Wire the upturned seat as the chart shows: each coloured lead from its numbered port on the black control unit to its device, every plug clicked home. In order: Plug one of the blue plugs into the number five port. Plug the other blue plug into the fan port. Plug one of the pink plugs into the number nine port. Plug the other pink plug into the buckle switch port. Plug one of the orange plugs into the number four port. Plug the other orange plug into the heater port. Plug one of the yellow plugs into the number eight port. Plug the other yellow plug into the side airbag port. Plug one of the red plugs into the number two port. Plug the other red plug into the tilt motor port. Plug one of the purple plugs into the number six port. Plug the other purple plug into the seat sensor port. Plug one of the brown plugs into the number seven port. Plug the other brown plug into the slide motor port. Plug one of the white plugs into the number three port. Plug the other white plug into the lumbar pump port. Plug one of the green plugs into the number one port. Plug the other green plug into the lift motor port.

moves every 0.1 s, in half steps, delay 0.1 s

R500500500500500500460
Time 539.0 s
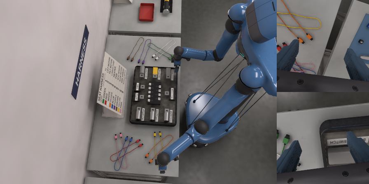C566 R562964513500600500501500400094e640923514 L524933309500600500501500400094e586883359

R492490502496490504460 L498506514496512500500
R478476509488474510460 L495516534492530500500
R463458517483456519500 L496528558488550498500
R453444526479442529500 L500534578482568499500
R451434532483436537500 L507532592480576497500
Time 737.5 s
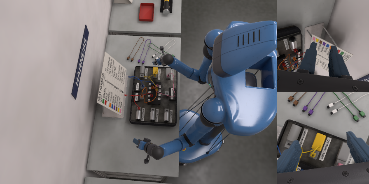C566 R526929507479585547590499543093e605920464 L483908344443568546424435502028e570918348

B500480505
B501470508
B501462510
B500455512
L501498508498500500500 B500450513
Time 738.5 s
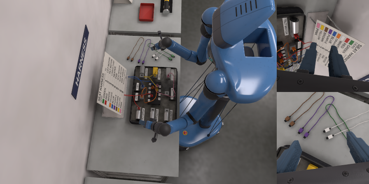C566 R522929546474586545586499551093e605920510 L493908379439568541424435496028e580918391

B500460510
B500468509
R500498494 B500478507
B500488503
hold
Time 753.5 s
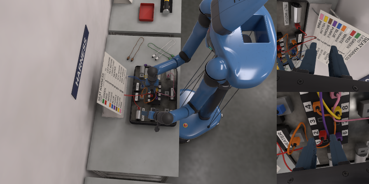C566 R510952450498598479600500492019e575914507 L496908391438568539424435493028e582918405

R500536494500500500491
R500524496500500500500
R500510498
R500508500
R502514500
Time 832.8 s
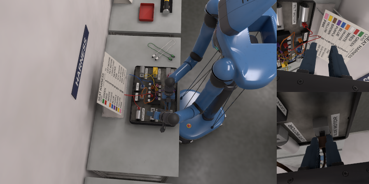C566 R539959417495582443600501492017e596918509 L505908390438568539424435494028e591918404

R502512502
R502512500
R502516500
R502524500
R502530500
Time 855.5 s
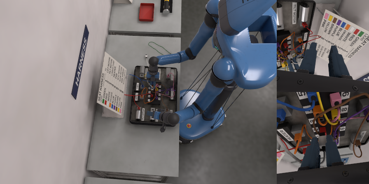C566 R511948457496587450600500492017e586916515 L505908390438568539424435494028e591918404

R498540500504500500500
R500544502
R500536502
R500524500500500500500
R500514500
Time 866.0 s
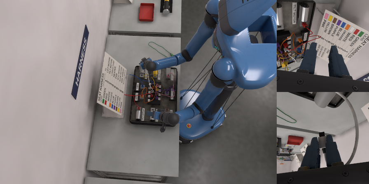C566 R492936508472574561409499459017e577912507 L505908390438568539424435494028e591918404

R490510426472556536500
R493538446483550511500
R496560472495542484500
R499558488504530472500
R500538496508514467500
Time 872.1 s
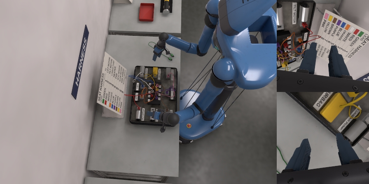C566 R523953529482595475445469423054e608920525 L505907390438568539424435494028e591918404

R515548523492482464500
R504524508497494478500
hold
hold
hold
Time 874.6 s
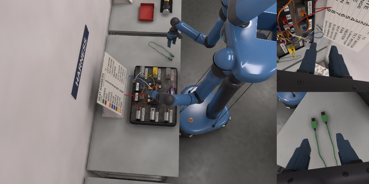C566 R554959563494595471430475433054e626919542 L504908428448568551424435510028e592918424

R499570498494490502500
R502578499489488482500
R500570500483486461500
R499556498483488453500
R499536498485494452500
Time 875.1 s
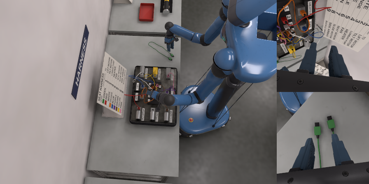C566 R554978562519590460433482428037e613916549 L505907429448568551425435510028e592918424

R499524498487498454500
R501514498489498460500
R504506499488500464500
R504502501493500473500
R502500501497500488500
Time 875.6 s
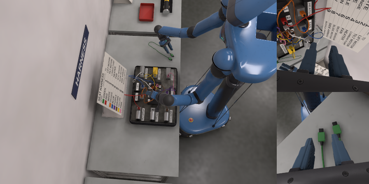C566 R554982562550572451430499428037e589904559 L505908428448568551425435510028e592918424

hold
hold
hold
hold
hold
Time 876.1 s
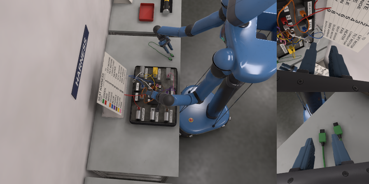C566 R554982562550571451430499428037e589904560 L505908428448568551424435510028e592918424

R502498501
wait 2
R500500500
hold
R500500500502500499495
R504506499510502508500
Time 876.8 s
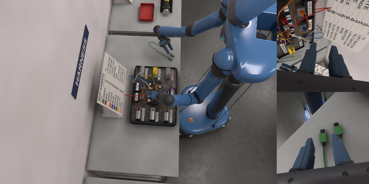C566 R554982562550571451430500428037e589904560 L505908428448568551424435510028e592918424

R505510496520504519500
R509512493525506524500
R510512493530508527500
R509512493533508530500
R507512494533508530500
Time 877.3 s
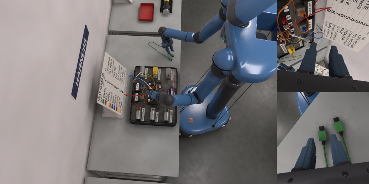C566 R556985561529591470426501433032e611916547 L505908428448568551425435510028e592918424

R507516496526506526500
R509522493514504513500
R507524494503502503500
R503520497
R502514499500500500468
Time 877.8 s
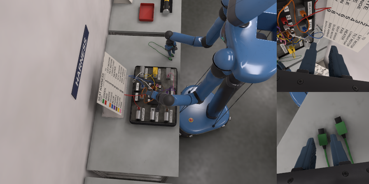C566 R558990559517597481424500435032e621919543 L505908428448568551424435510028e592918424

R500506500
hold
hold
hold
hold
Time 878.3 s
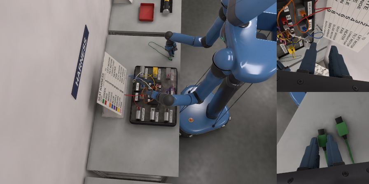C566 R558991559517597481424500435017e621919543 L505908428448568551425435510028e592918424

hold
hold
R495494495500506500500
R481484483502524501500
R467478472505544503500
R459486464503564503500
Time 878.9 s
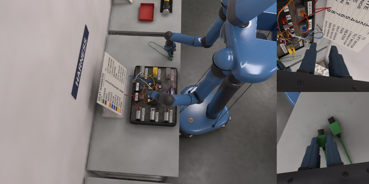C566 R555989557514597480416501446017e621919542 L505908428448568551424435510028e592918424

R456496460501576502500
R453500459498580501500
R456506460496574501500
R462516469494558502500
R473520478496538501510
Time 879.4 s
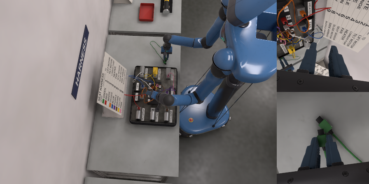C566 R542989545496597475401500515017e620919541 L505907428448568551425435510028e592917424

R489520489500518500500
R497518497494506502500
R499514496478500504500
R495502497463500508500
R499494496451500511492
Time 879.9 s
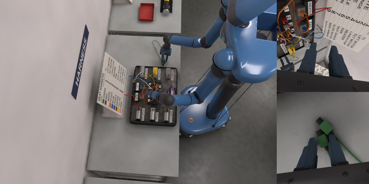C566 R540991543491591459403501523027e619918543 L504908428448568551424435510028e592918424

R503494495447500512500
R501494496447500512500
R499496496450500514500
R499498498458500512500
R498500501469500507500
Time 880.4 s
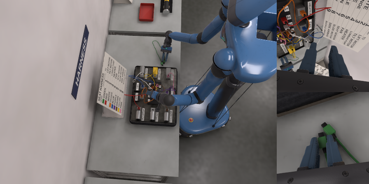C566 R540990542481560422403500523019e610915552 L505907428448568551425435510028e592918424

hold
hold
R503498497
R503498497500500500500
hold
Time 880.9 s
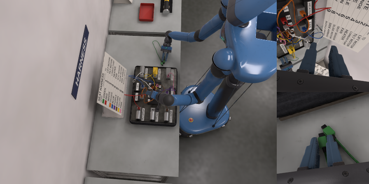C566 R540990542481555418403501523019e608914554 L505908428448568551425435510028e592918424

R499500502
hold
R501502502496500501500
R502502501492500502491
R502500501492500502491
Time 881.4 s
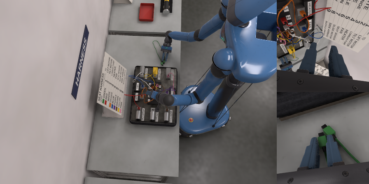C566 R540990542480552417403500523019e606913556 L504908428448568551424435510028e592918424

R502500499496500501491
hold
R500500500502500499491
R500500500500500500492
R502498499500500500492
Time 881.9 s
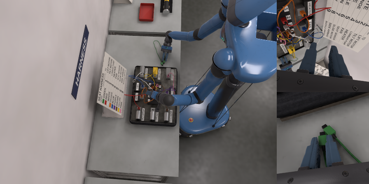C566 R540990542480550416403500523017e605913557 L505908428448568551425435510028e592918424

R499478496501494510500
R496450493502486522500
R496428485510478537500
R495418474518470549500
R492414463524466556500
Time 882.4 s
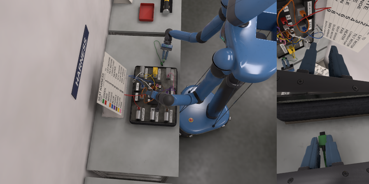C566 R539976539480553417404473506017e615917549 L504908428448568551424435510028e592918424

R488416456530466562500
R487418452533464566500
R486418450533462566500
R483422447532460564500
R482426443532458562500
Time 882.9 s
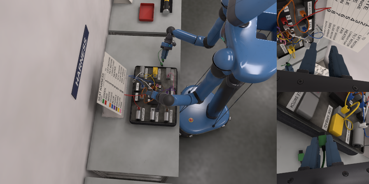C566 R535954526472563428441430461017e626919541 L505908428448568551424435510028e592918424

R480432437531456560500
R480444427530452556500
R475456418528446555500
R473470410527442551500
R471478404526442549500
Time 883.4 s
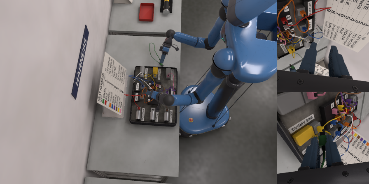C566 R529940505471568432509432428017e623919538 L505908428448568551425435510028e592918424

R472484398525440547500
R469486396525440547500
R468486393525440547500
R469486388525440547500
R469486386523440546500
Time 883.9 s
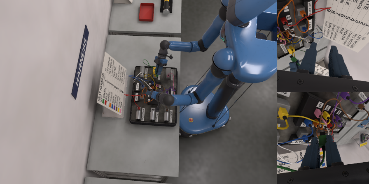C566 R520936475478573435574469440017e608915531 L505908428448568551424435510028e592918424

R467486387521442540500
R464490385520446534500
R468506391521452525500
R470536400523458514500
R477558425522468504500
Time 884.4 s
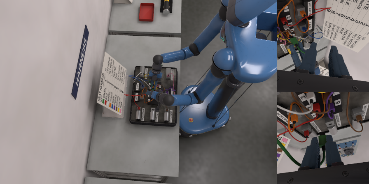C566 R511938444488581442598502482017e589903514 L505908428448568551424435510028e592918424

R489564461519480495500
R499550488514492492500
R501524502
R501506504
R501500504500500500500
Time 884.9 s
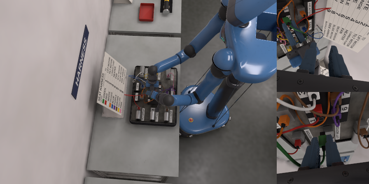C566 R510948439496587450600500492017e582896507 L504908428448568551424435510028e592918424

hold
hold
hold
hold
R498500501
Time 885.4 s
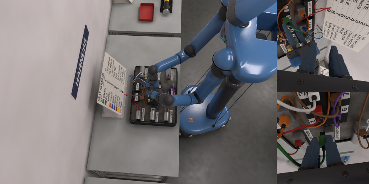C566 R510948439496587450600500492017e582896507 L504908428448568551424435510028e592918424

hold
hold
hold
hold
hold
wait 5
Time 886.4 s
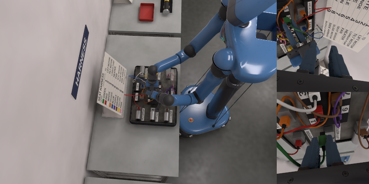C566 R510948439496587450600500492017e582896507 L504908428448568551424435510028e592918424

hold
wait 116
R499504504501498502500 L495500466
R498508509504496505500 L487500429
R498512507516498504500 L481500408
R497514503527500499500 L479500400
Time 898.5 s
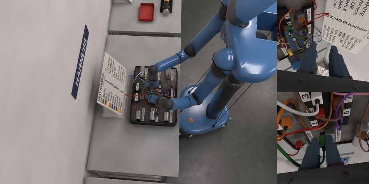C566 R509950441495589455600502494017e582896507 L502908416448568551425435510028e587916418

R496514501531500498500 L479500396
R496516499532500497500 L480500400
R497520497532500497500 L483498416
R499518496531500498500 L488498435
R502516499518500499500 L493500458
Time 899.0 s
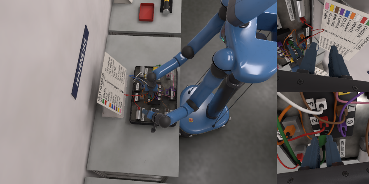C566 R508955440498598483600501494017e574881495 L497908391448568552425435510028e579910405

R502514501 L496498476
R502512501 L498498492
R501506502
hold
hold
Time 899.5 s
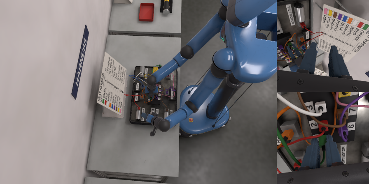C566 R508958441498599485600501494017e573879493 L496908388448568551425435510028e578909403

hold
hold
hold
L502498501
R502498501
hold
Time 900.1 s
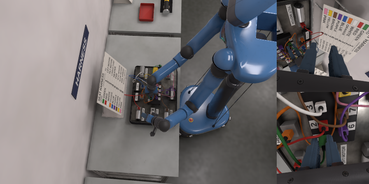C566 R508957440498599485600501494017e573879494 L496908388448568551425435510028e578909403

hold
hold
R501500496506500500500
R504500493510500499500
R504498491508500500500
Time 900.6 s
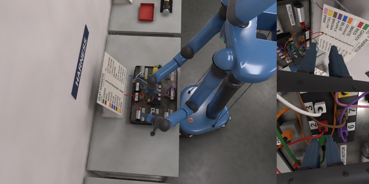C566 R509958440498599488600502494017e572875491 L496907388448568551424435510028e578909403

R504500491 L502500499
R504498491
R504500493498500501500
R501500498490500501500
R502500501482500501500
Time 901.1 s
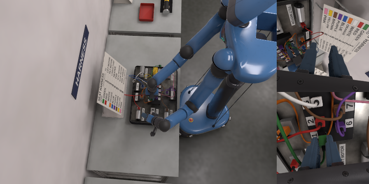C566 R510958438498599490600502494017e571871489 L497908388448568551425435510028e578909403

R504500505475500501500
R502500508469500502500
R500502508466500503500
R500502506464500504500
R501500504465500501500
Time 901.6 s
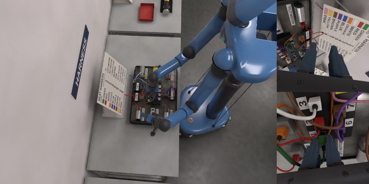C566 R510958439495593463600502494017e581893504 L497908388448568551425435510028e578909403

R501500504477500500500
hold
hold
hold
R501500489
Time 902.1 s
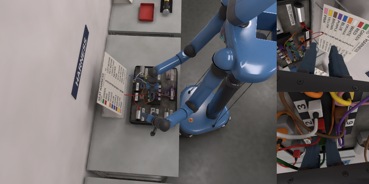C566 R510958439495587451600502493017e582896507 L497908388448568551425435510028e578909403

R501500481
R497500476
R497500474
R499498473
R500498477
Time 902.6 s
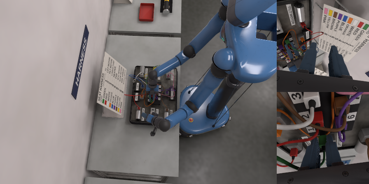C566 R509958434495587451600502493017e579892503 L497908388448568551425435510028e578909403

R500500485
hold
R501498510
R503498524
R503500532
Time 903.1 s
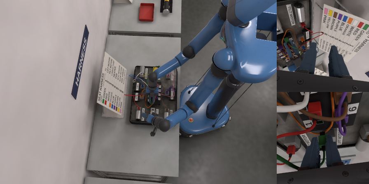C566 R509958432495587451600502493017e580893503 L497908388448568551424435510028e578909403

R502500531
R503500526
R503500520
hold
hold
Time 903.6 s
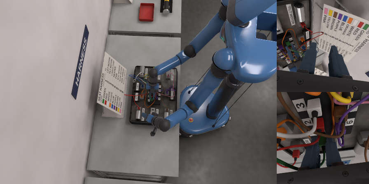C566 R510958439495587451600502493017e582896507 L497908388448568551425435510028e578909403

R500498500
hold
hold
R501500502
R499500502
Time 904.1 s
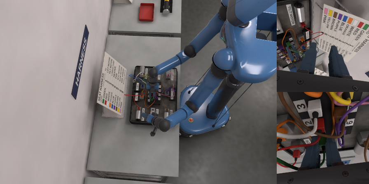C566 R510958439495587451600502493017e582896507 L497908388448568551425435510028e578909403

R498504501
R500508500
R500512500
R501518502
R501526502
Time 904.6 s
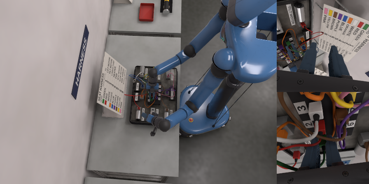C566 R510959439495587450600502494017e582896507 L497907388448568551425435510028e578909403

R501536502
R500532500
hold
hold
hold
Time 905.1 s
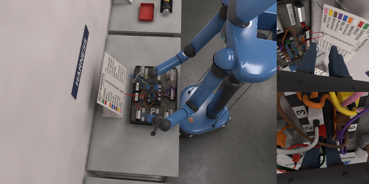C566 R510961439495586450600502494017e581895507 L497907388448568551425435510028e578909403

hold
R501510502
R501502502502500499510
R501500502502500499507
hold
